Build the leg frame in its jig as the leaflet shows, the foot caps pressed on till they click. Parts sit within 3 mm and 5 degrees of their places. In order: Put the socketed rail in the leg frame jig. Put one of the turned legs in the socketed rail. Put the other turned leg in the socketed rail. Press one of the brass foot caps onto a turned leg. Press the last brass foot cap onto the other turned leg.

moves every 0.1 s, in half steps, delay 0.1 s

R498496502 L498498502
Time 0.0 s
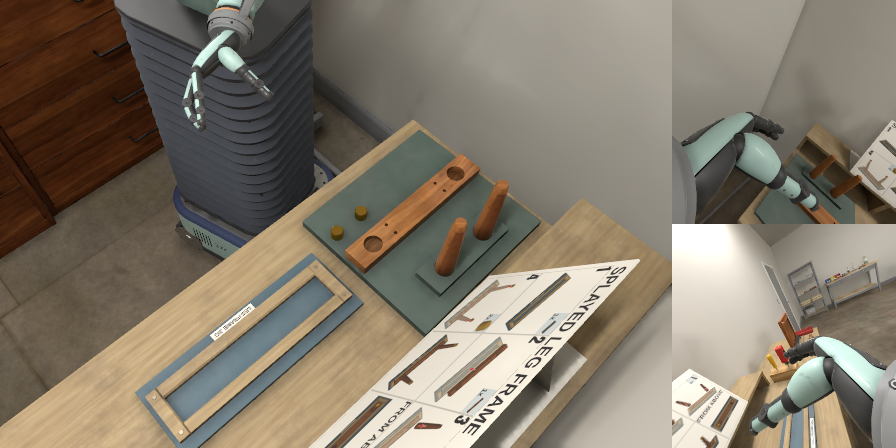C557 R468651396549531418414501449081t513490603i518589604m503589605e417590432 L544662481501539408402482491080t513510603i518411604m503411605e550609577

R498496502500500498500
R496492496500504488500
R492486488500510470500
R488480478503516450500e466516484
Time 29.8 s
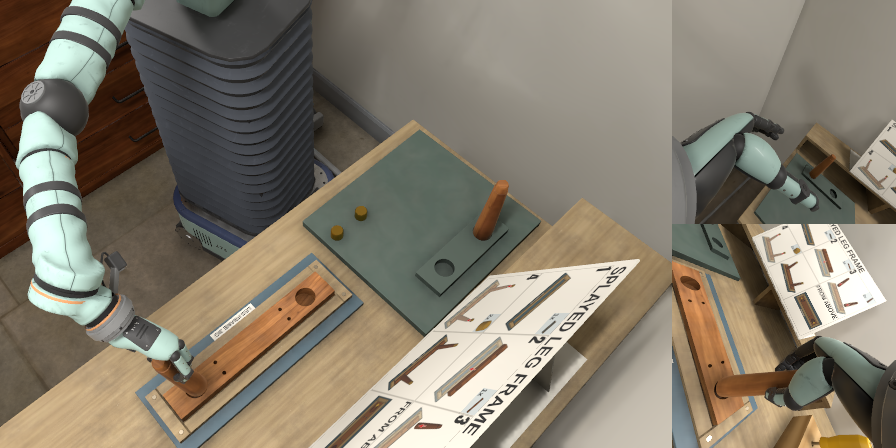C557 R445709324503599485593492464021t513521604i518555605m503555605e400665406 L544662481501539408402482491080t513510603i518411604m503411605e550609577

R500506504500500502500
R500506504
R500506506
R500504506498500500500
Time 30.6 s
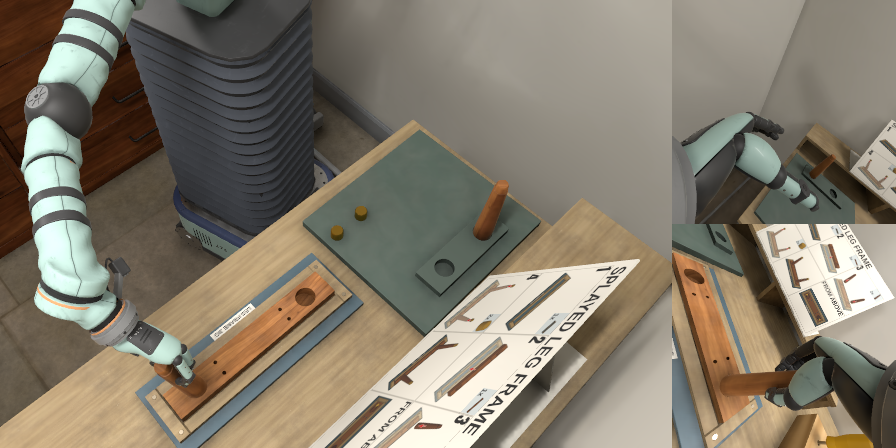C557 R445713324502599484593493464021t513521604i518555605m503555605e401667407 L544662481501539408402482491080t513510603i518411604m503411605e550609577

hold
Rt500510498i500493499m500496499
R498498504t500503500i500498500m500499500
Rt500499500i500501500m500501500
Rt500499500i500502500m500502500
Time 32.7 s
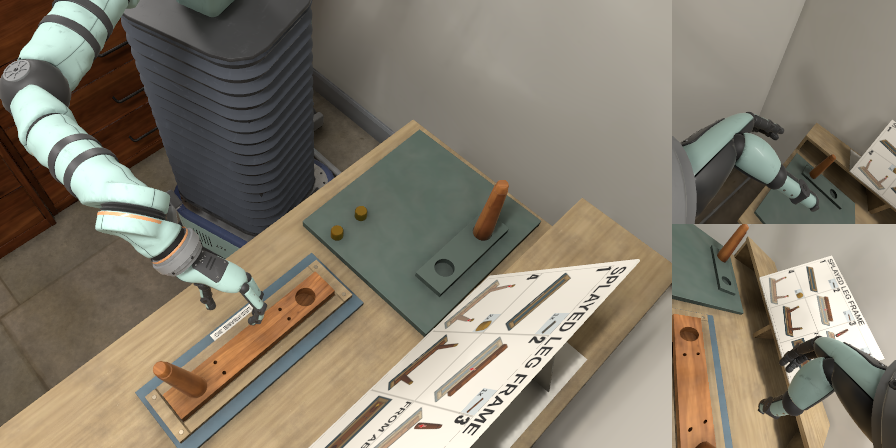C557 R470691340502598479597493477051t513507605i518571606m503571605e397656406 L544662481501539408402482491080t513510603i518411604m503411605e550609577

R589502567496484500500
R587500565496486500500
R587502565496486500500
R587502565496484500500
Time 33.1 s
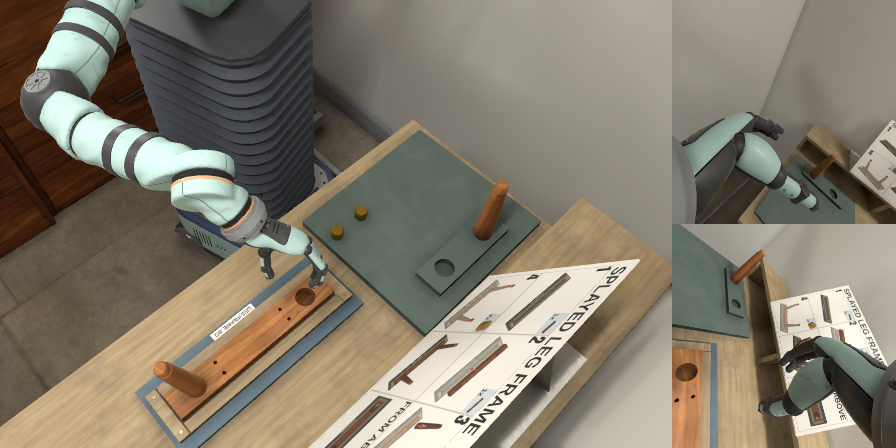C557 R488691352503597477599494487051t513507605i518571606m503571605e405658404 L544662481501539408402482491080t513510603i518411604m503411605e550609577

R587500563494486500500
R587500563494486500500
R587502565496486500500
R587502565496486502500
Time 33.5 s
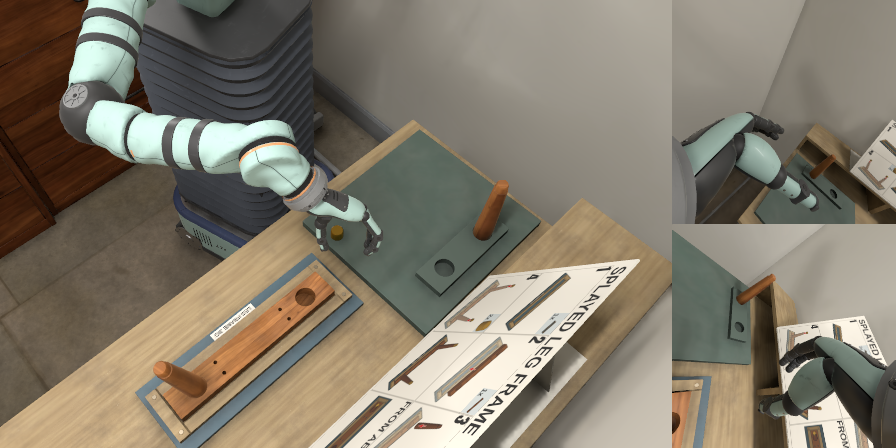C557 R510693367505596473600495500051t513507605i518571606m503571605e417663403 L544662481501539408402482491080t513510603i518411604m503411605e550609577

R587502565494486502500
R587500565494486500500
R587500563496486500500
R587502563496486500500
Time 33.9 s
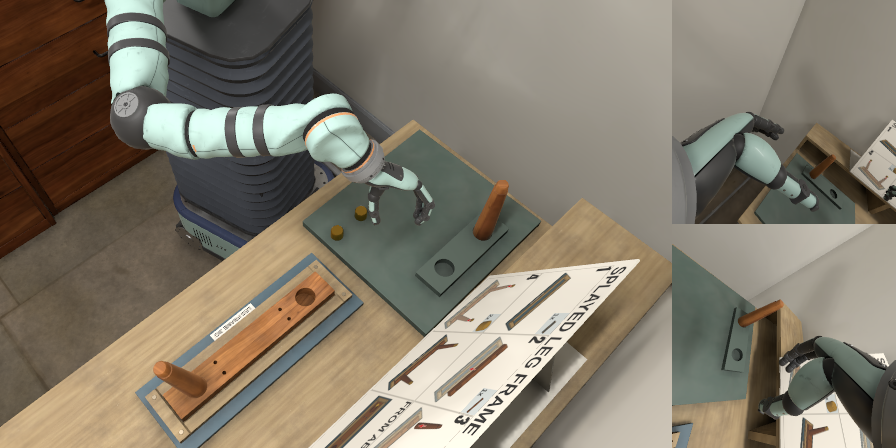C557 R530694381506595470599496510051t513507605i518571606m503571605e434666405 L544662481501539408402482491080t513510603i518411604m503411605e550609577

R585502563494486500500
R585502563494486500500
R587502563496486500500
R585502563496486500500
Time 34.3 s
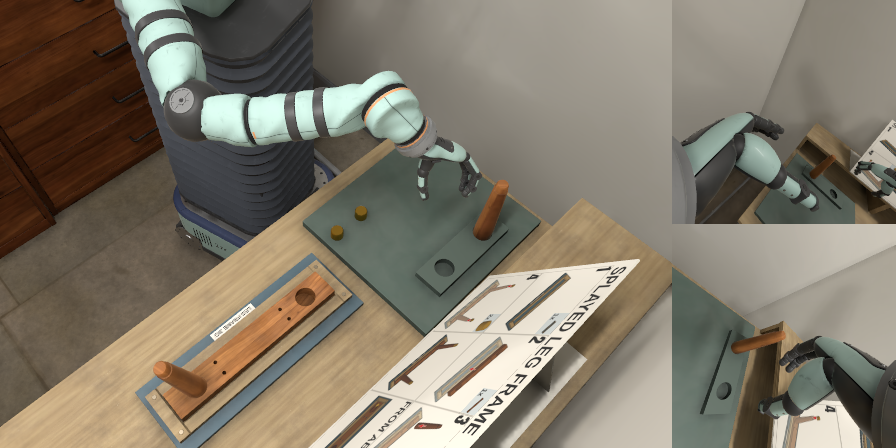C557 R550695394509594468598498521051t513507605i518571606m503571605e452668410 L544662481501539408402482491080t513510603i518411604m503411605e550609576

R577500559494488500500
R565500551496490500500
R548500537496492500500
R530498522
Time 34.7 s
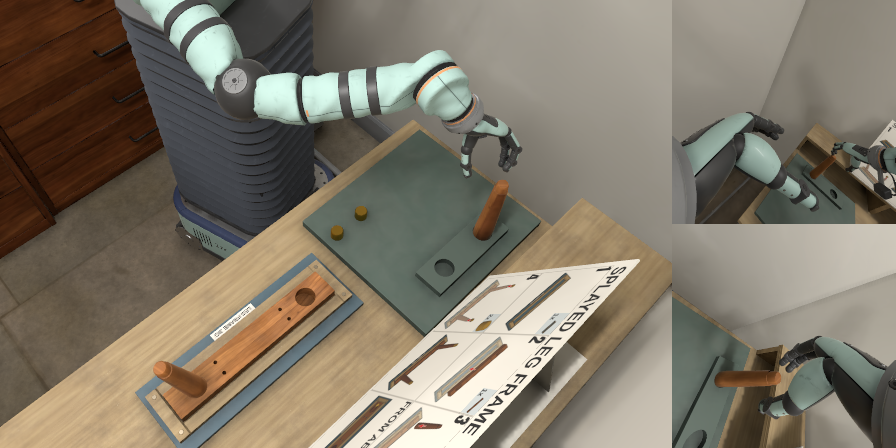C557 R567696406511593466595500530051t513507605i518571606m503571605e469666420 L544662481501539408402482491080t513510603i518411604m503411605e550609576

R512498510
R500498502
R496496500500498500500
hold
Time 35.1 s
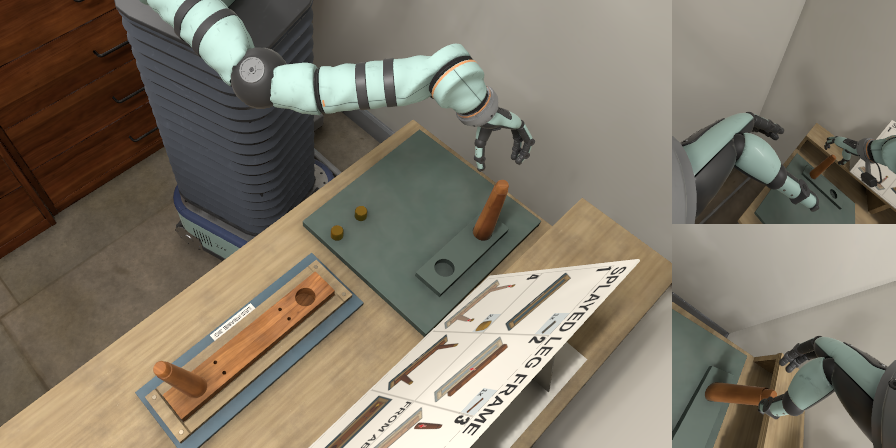C557 R572696409511593465595500532051t513507605i518571606m503571605e474665423 L544662481501539408402482491080t513510603i518411604m503411605e550609577

hold
hold
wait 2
R496498500
hold
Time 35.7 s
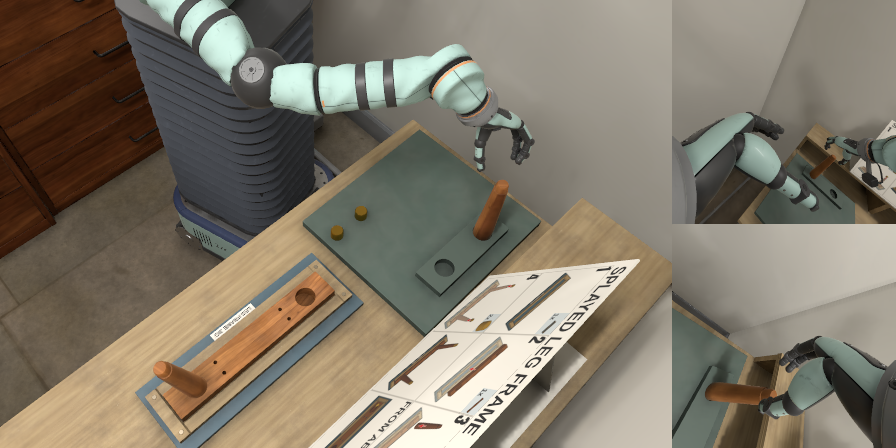C557 R572696409511593465594501533051t513507605i518571606m503571605e474664423 L544662481501539408402482491080t513510603i518411604m503411605e550609577

hold
hold
R498510496
R500526490500500498500
R502540484
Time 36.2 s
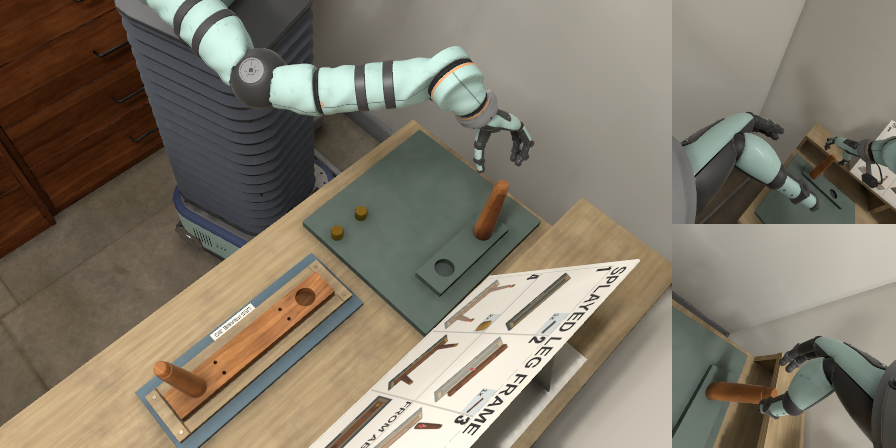C557 R572698408512593465594501533051t513507605i518571606m503571605e473665423 L544662481501539408402482491080t513510603i518411604m503411605e550609577

R504550480
R504546482
R502536486
R500528490498502498500
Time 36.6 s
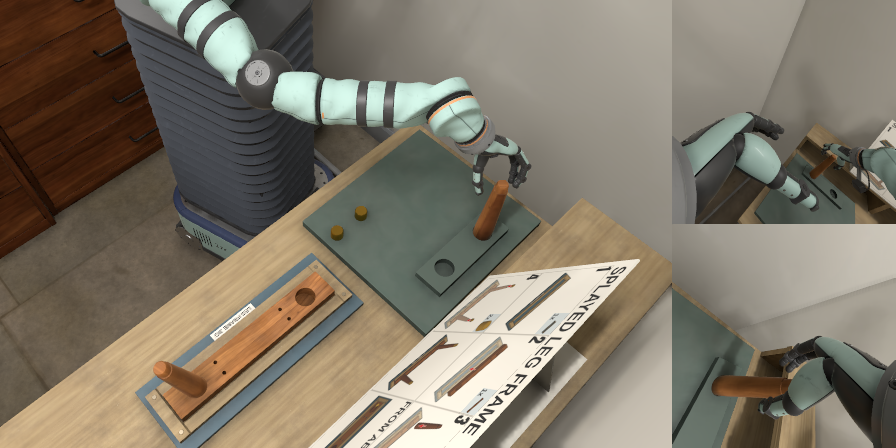C557 R573708404512593466594500533051t513507605i518571606m503571605e475668426 L544662481501539408402482491080t513510603i518411604m503411605e550609577

R500520494
R498510496
R498500500500500500500
hold
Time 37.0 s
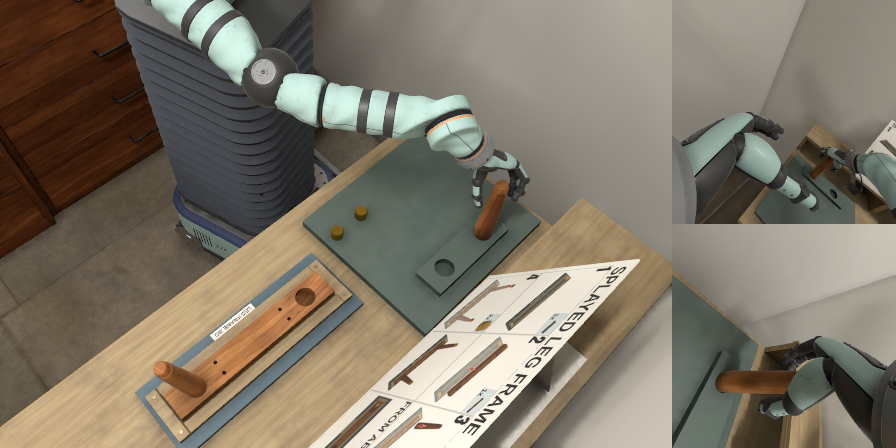C557 R574713402512593465595499532051t513507605i518571606m503571605e477669428 L544662481501539408402482491080t513510603i518411604m503411605e550609577

hold
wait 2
Rt500504500i500496500m500495500
hold
Rt500505500i500496500m500495500
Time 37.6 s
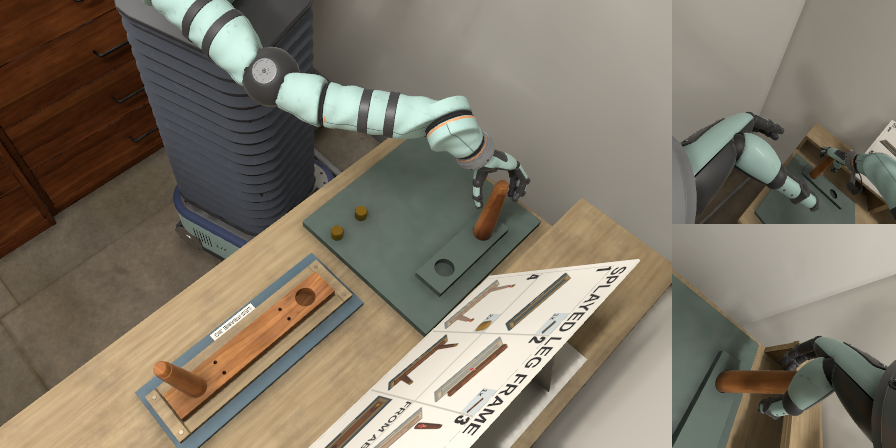C557 R574714402512593465595500532050t513508605i518570606m503570605e477669429 L544662481501539408402482491080t513510603i518411604m503411605e550609577

Rt500504500i500495500m500495500
Rt500504500i500495500m500495500
Rt500504500i500495500m500495500
Rt500504500i500494500m500495500
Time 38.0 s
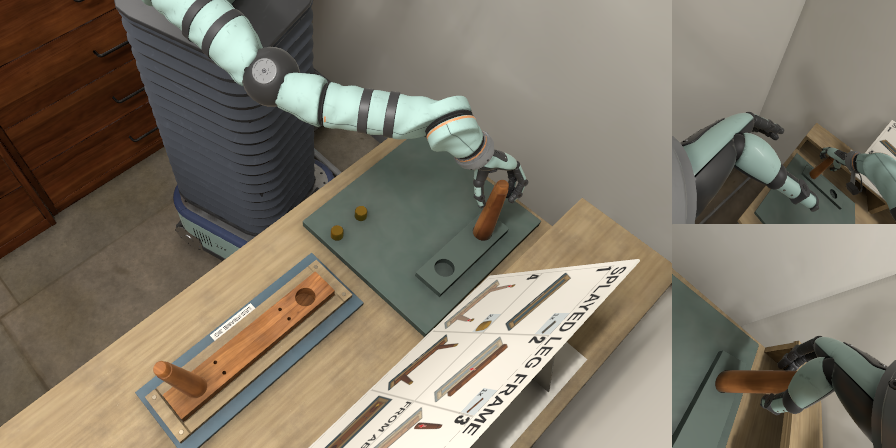C557 R574714402512593465595500532038t513513605i518564606m503563605e477669429 L544662481501539408402482491080t513510603i518411604m503411605e550609577

Rt500505500i500494500m500495500
Rt500505500i500494500m500495500
Rt500505500i500494500m500495500
Rt500505500i500494500m500495500
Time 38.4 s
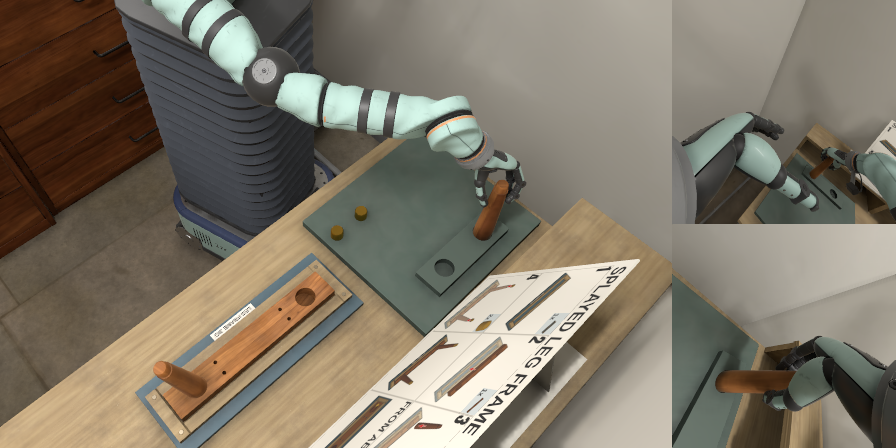C557 R574714402512593465595500532026t513518605i518557606m503557605e477669429 L544662481501539408402482491080t513510603i518411604m503411605e550609577

Rt499501500i500499500m500494500
Rt500505499i500496499m500499499
Rt500510498i500493498m500498499
Rt501516496i499491497m500497498
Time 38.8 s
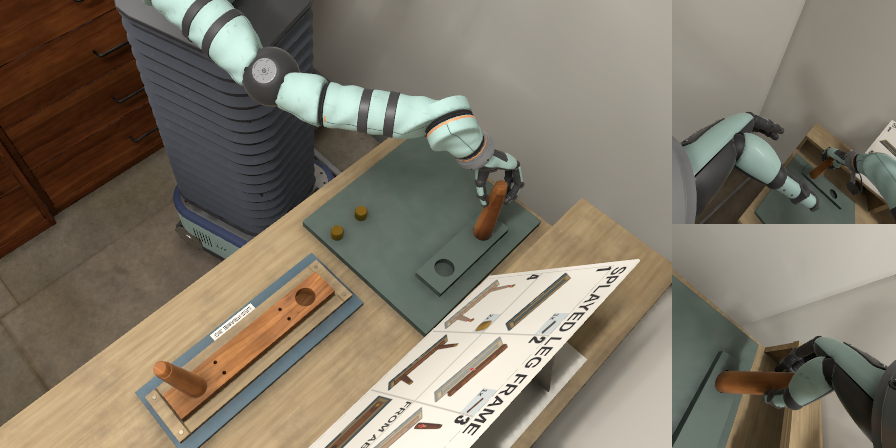C557 R574713402512593465595500532023t513519605i518555606m503553606e477669429 L544662481501539408402482491080t513510603i518411604m503411605e550609577

Rt501514496i499491497
R496488502t501515496i499490497m501495498
R496474502i500489497
R494456502
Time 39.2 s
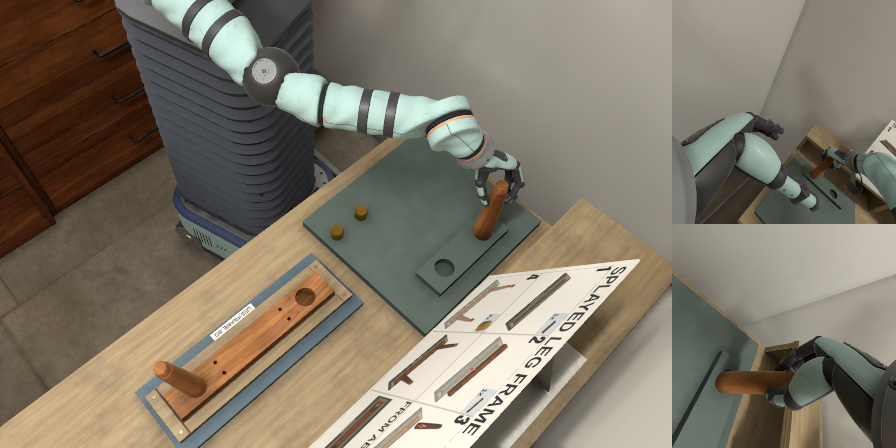C557 R574713402512593465595500532021t513521605i518555606m503554605e477669428 L544662481501539408402482491080t513510603i518411604m503411605e550609577

R490440500
R474442494500500502500t502516496
R446460483500498504500
R424478473498496504500
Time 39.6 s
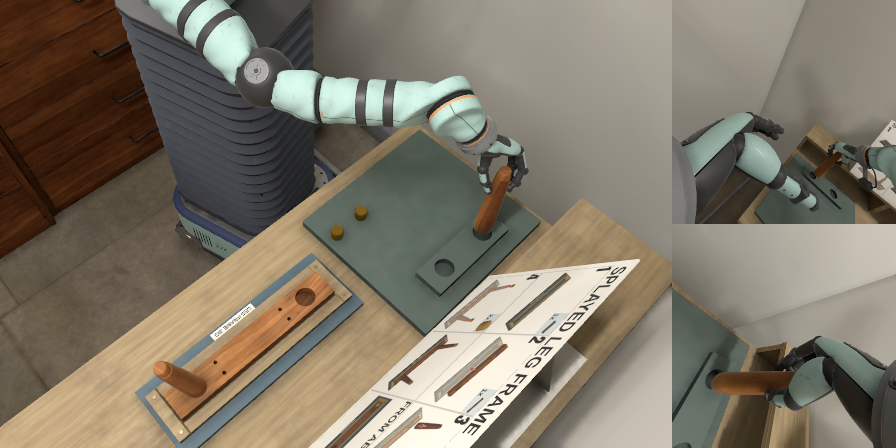C557 R571703401512593465595500532021t513521605i519554606m504554605e474666424 L544662481501539408402482491080t513510603i518411604m503411605e550609577

R410490465498496504500
R402498463498496506500
R400500463498496506500
R402500463498498506500
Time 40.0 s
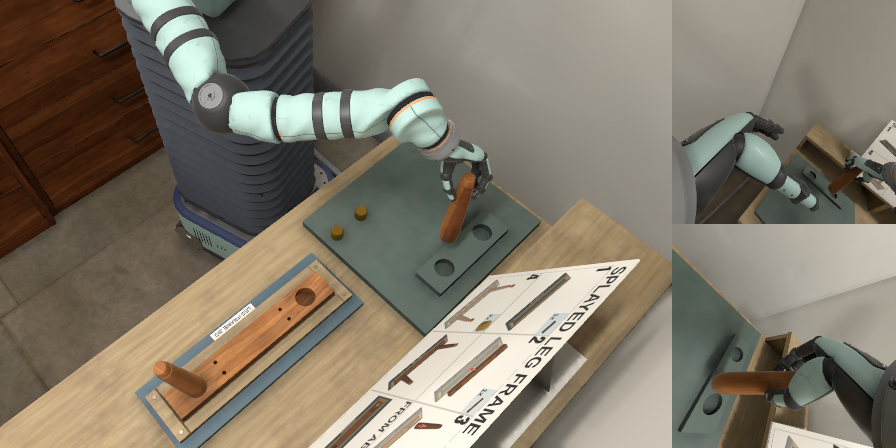C557 R553700394510592463594503535021t513521605i519554606m504554605e457669413 L544662481501539408402482491080t513510603i518411604m503411605e550609577

R404500465498498506500
R404502465498496506500
R402502463498496506500
R402500463500496508500
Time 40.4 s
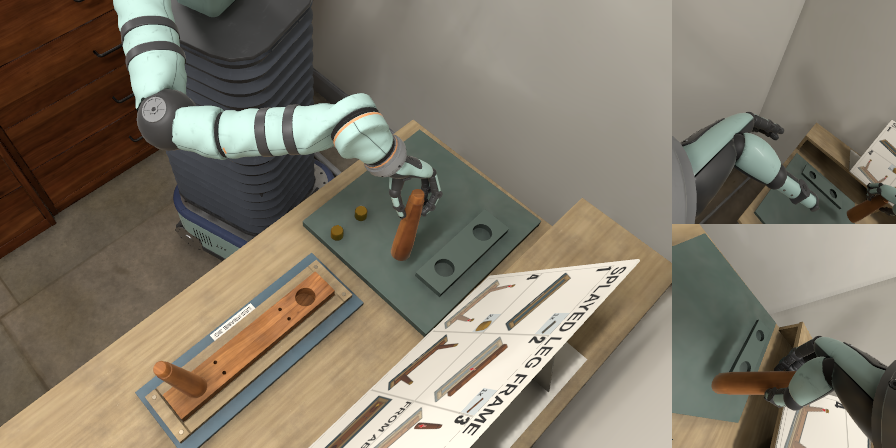C557 R532701386508592461593507537021t513521605i519554606m504554605e438670406 L544662481501539408402482491080t513510603i518411604m503411605e550609577

R402500465500496508500
R404500465498496506500
R406500465498498506500
R414502469498498506500
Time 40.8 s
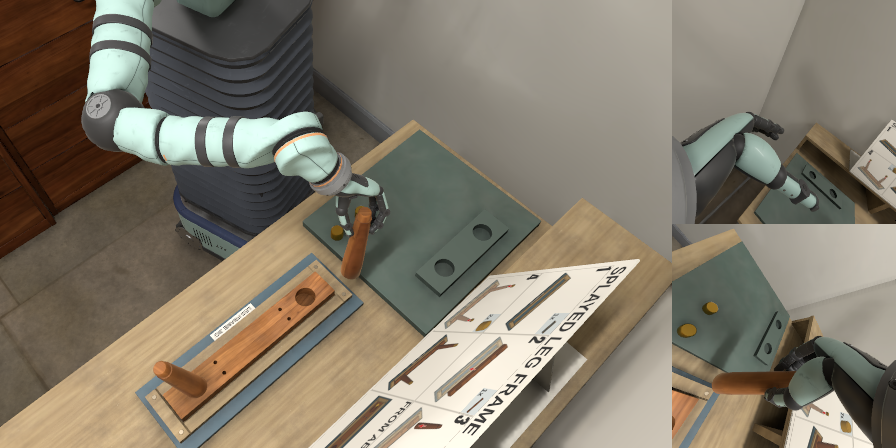C557 R511701378505591460591512540021t513521605i519554606m504554605e419666404 L544662481501539408402482491080t513510603i518411604m503411605e550609577

R430508475498496504500
R450514481498498504500
R470518488
R486514496
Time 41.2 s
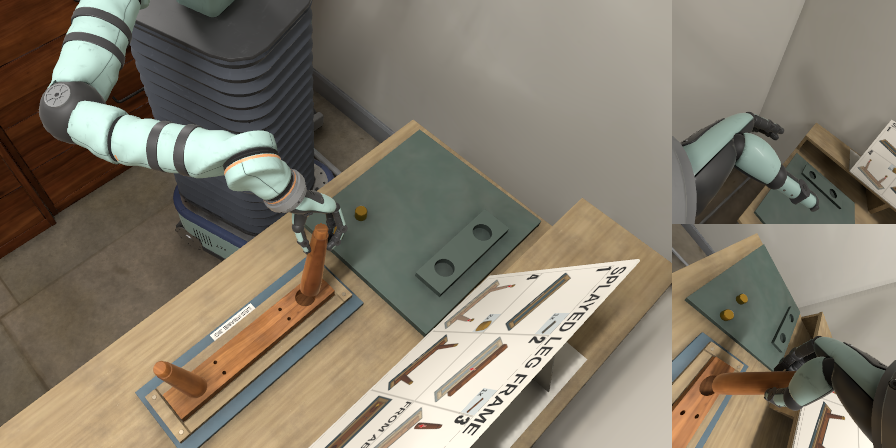C557 R496704372504591459590515541021t513521605i519554606m504554605e407663404 L544661481501539408402482491080t513510603i518411604m503411605e550609577

R496506500
hold
hold
R498496504t503516496i499489497m500494498
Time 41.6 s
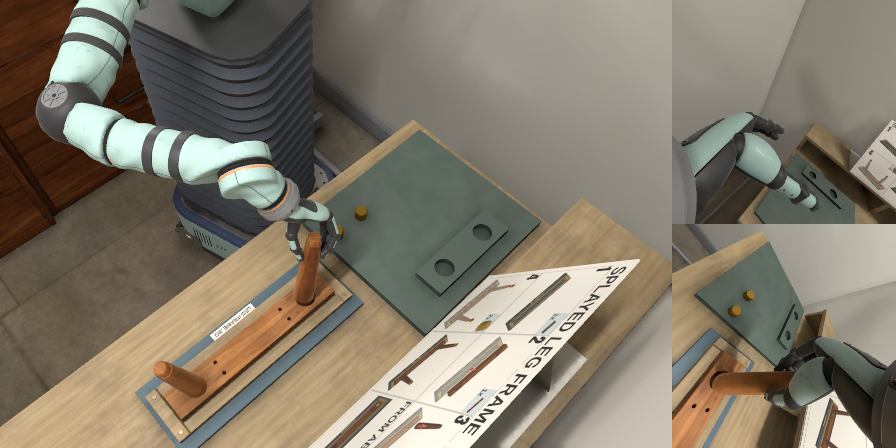C557 R494706370503591459590516541021t513521605i519554606m504554605e406664405 L544662481501539408402482491080t513510603i518411604m503411605e550609577

hold
hold
hold
hold
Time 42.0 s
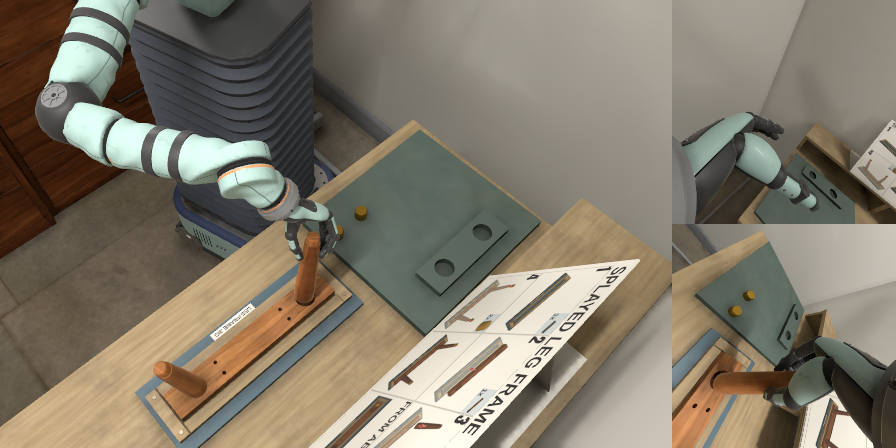C557 R494706370503591459590516541020t514521605i519554606m504553605e406664405 L544662481501539408402482491080t513510603i518411604m503411605e550609577

R500494504
hold
R500496504
hold
R500496504
hold
R500500504
